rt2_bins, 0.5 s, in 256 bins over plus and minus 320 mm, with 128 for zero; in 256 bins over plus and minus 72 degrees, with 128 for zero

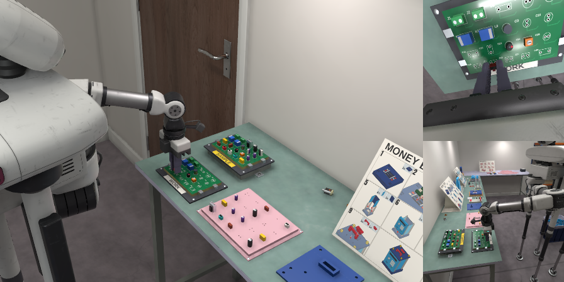R 681 176 40, 0 0 -100, -16 -99 0, 12. Base. Camera -142 -839 953, 59 61 -53, 72 -69 1

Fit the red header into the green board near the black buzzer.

0 128 128 124 128 128 128 255 128 128 128
